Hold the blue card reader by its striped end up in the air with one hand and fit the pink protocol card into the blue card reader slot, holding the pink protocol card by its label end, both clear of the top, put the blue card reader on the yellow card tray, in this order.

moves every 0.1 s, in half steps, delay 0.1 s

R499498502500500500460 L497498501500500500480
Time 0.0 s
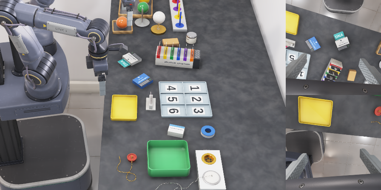C543 R466792577500600500520500402110e390727596 L489777665500600500480500598110e425736707

R510502507501490498460 L503512495500508500500
R530510516501476498460 L511536483500520500500
R546514524502466497460 L518556474500530500500
R552516526502464497460 L522564467500536500500
R551516528502462497460 L524566465498538499500
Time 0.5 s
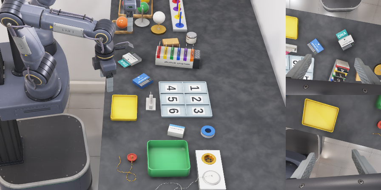C543 R473794581501600502537501407070e395727593 L492785661500600500495500600090e428738706

R550516527504462498500 L522566467498538499500
R551514528505462496500 L521568466498538499500
R551516525503462495500 L522566467500538500500
R550516527503462495500 L522566467500538500500
R550516527502464497500 L522568467500538500500
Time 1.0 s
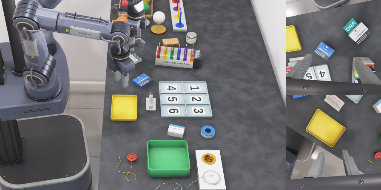C543 R487799587502600505566502425036e407728590 L498803651499600500529500596090e436745701

R552514526502464497500 L520570467498536499500
R552514526503462495500 L519568469498536499500
R550516527505462496500 L518570474499538497500
R548520525504464498500 L516572477501538498500
R546522524502464497500 L510568485500534500500
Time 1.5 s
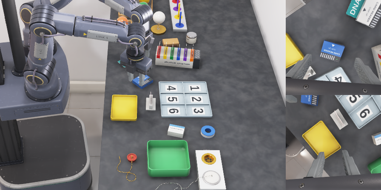C543 R502804594502600510588503453036e423732587 L504823643500600500562500579090e445756694

R546526524503462495500 L506560492500528500500
R542530524503462495500 L502540497498520499500
R537536520502462497500
R528540516502464497500
R519546511502466497500
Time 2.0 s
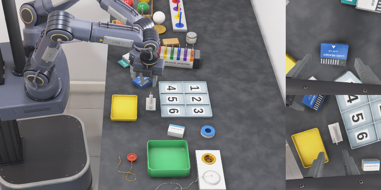C543 R512813599501599513599501485036e435737586 L505832641500600500573500568090e447760693

R510536507502476497500
R502516504
L496498502
R497498501500500500500
hold
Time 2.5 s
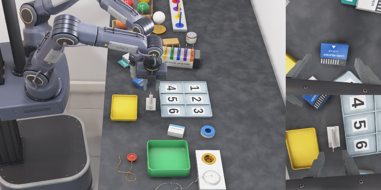C543 R514818600500599514600500496036e438739585 L505832641500600500573500569090e447760693

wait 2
R496496502
L496498502
R496496502
R496496502
hold
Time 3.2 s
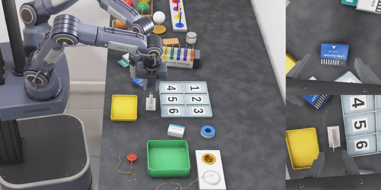C543 R514818600500599514600500496036e438738585 L505832642500600500573500569090e447760693

hold
R500514517 L510516490
R504532529 L521534480
R505544532 L525550478
R503542524 L517548485
R499534516 L508542491
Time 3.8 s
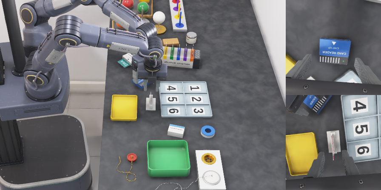C543 R515824605500599514600500496036e441740586 L509840638500600500573500569090e451768688

R498528511 L502532497
R498514503 L499518502
hold
R497498501
hold
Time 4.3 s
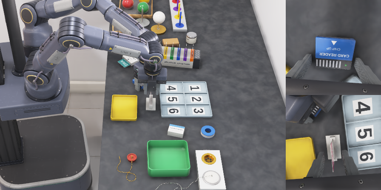C543 R515829606500599514600500496036e443741586 L510846637500600500573500569090e452770687

R499498502500500500464 L497498501500500500460
R499498502 L497498501500500500460
L497498501500500500460
L499498502500500500460
L499498502500500500460
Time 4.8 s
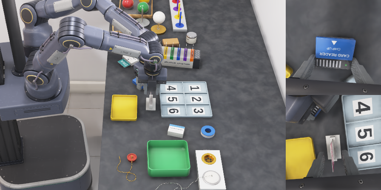C543 R515829606500599514600500496030e443741586 L510846637500600500573500569070e452770687

L497498501500500500490
L497498501500500500490
L497498501500500500490
hold
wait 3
R497472501 L498474503498498499500
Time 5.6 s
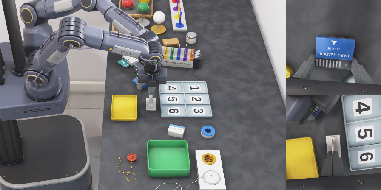C543 R515829606500599514600500496000e443741586 L510846637500600500573500569070e452771687

R497446501502502501500 L498450503500494500500
R495432504511516505500 L494442501498476506500
R492438504520532513500 L494456498498456511500
R485448497528542519500 L492466497497446515500
R477454491530546520500 L492466494497444515500
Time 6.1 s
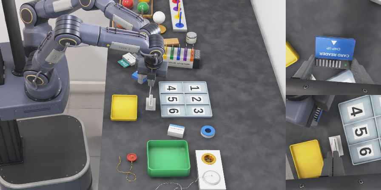C543 R513816606496596526597510478000e440739585 L509835637494600498552505585070e451770686

R468462483531548521500 L488464492497444515500
R464472482531548521500 L485466490497444515500
R462480477531548521500 L483468486495444514500
R462482477531546521500 L482470483495444514500
R462484474531546521500 L480472479497444515500
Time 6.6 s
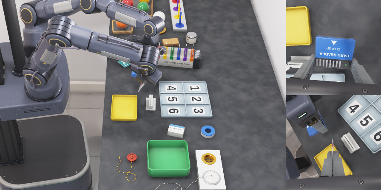C543 R505809601496584554576537447000e433738581 L506827633484598489503512599070e451772685

R462484474531546521500 L480476477497444515500
R462484474531546521500 L478480475495444514500
R463482472531548521500 L478482475495444514500
R465482474531546521500 L478484475497444515500
R466484472531546521500 L477486473497444515500
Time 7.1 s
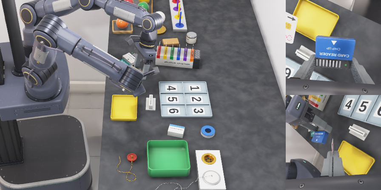C543 R496805594509566574540566436000e425736580 L502822626480595477453512588070e450768686

R467484470531546521500 L477488473495444514500
R464484471531548521500 L477488473495444514500
R465484469531546521500 L477488473495444514500
R467486470530546520500 L477488473498444513500
R471494485526542518500 L479486474498444513500
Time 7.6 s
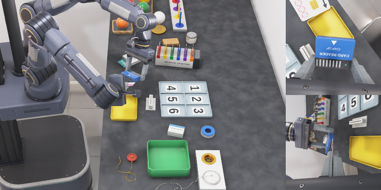C543 R488801585532548582500586449000e418733581 L496819619483592465416505554070e446760689

R477502501523534516500 L481486475497450512500e486476510
R491512520515520510500 L487492487497466508500e493486510
R503516528 Le498496503
R505510525 L499498502
hold
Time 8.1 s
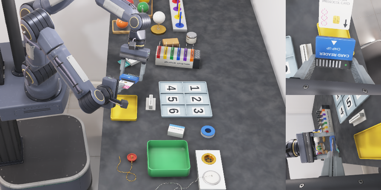C543 R486804589542542581486591460000e415732583 L494818615487591460405500531070e443756691

hold
hold
R498500506
R499502509
R501502513
R501504513
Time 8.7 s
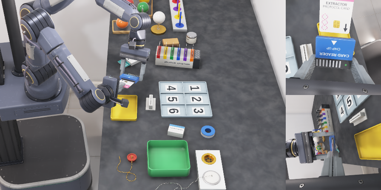C543 R487804590541542581486591460000e415732583 L494818615487591460405500532070e443756691

R501504513
R501504513
R500502510
hold
hold
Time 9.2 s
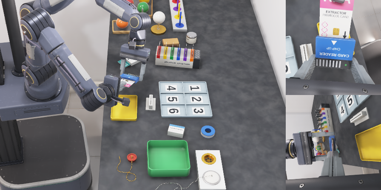C543 R487806593541542581487591460000e415732583 L494818615487591460405500532070e443756691

hold
R502502508500502500500
R503506517502502501500
R505510525
R505512528
R507512529
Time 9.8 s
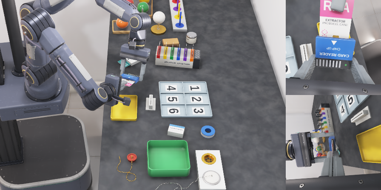C543 R489808597542541581486591461000e415732583 L494818615487591460405500532070e443756691

R507512529
R506510526 L497496498497500501500
R506510526
R505508525
R504506519
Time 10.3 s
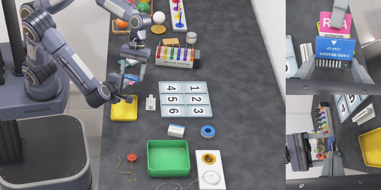C543 R491810602542541581486591461000e416732583 L494818615487591460405500531070e444756691

R501502513
R500502507500500500500
R496498502
R495496497 L493494496
hold
hold
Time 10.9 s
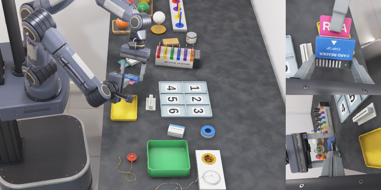C543 R491810603542541581486591461000e416732583 L494818615487591460405500531070e443756691

R497498501
hold
R499498502500500500524
hold
hold
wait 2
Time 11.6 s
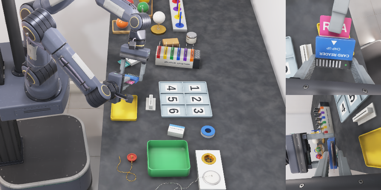C543 R491810602542541581486591461023e416732583 L494818615487590459405500532070e443756691

hold
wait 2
R490488479
R482476456
R474466434
R475462427 L497500501503498499500
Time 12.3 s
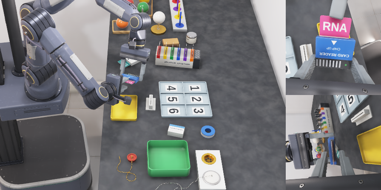C543 R488807596542541581486591461024e415732583 L494818615487590459405500532070e443756691

R475464415 L490506493511492498500
R480468409 L481516485521484495500
R485474405 L476524479529480493500
R488480407 L477528480531480494500
R492484408 L480532484531478494500
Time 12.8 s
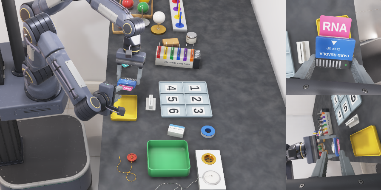C543 R484799571542542581486591461024e419735578 L490823611494597475402499519070e438756680

R495486419 L483532489529478493500
R496488435 L486536493529478493500
R496490449e510524468 L488540497528480495500
R497494472 L489544498518486498500
L494544498508494498500
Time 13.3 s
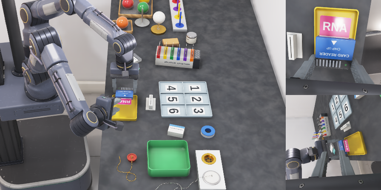C543 R483797555542541581485591461024e423741571 L488832609501600497400501502070e434762669

R498498503 L496528502
L496510502
hold
L497498501
L499500502
L500510500
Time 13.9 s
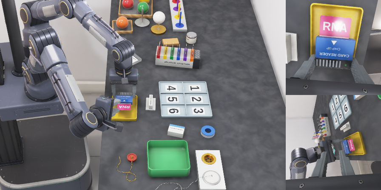C543 R483797555542541581486591461024e423741570 L487837609501600499400501501070e434765666

L501522498
L500528500
L499526502
L499520502
L499514502
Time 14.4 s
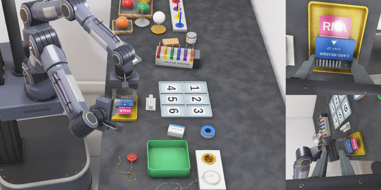C543 R483797555542541581486591461024e423741570 L488843608501600499400501501070e435767665

L497508501
L497502501
hold
hold
L497498501500500500510
L497498501500500500504
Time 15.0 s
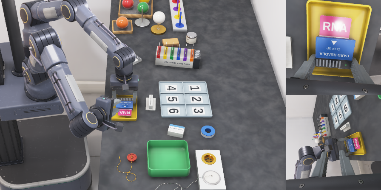C543 R483797555542541581486591461024e423741570 L488844608501600499400501501070e435768665

hold
hold
hold
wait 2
L498482503
L498460503
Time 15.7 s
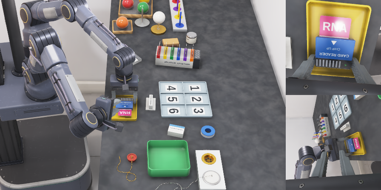C543 R483797555542541581486591461024e423741570 L488844608501600499400501501074e435768665

L499434502
L497420501
L496406502
L495404504
L496416507
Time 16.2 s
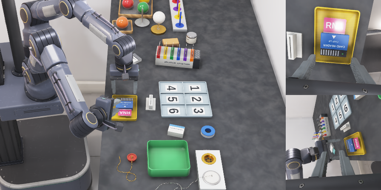C543 R483797555542541581486591461024e423741570 L488826608501600499400501501074e433763666

L494436505
L495464504
L496484502
hold
hold
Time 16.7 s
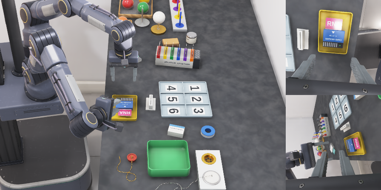C543 R483797555542541581486591461024e423741570 L487814609501600499400501501074e433763666

hold
hold
hold
hold
hold
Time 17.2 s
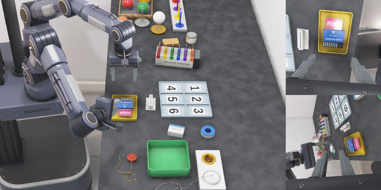C543 R483797555542541581486591461024e423741570 L487814609501600499400501501074e433763666

hold
hold
hold
hold
hold
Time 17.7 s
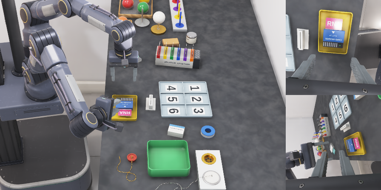C543 R483797555542541581486591461024e423741570 L487814609501600499400501501074e433763666

done
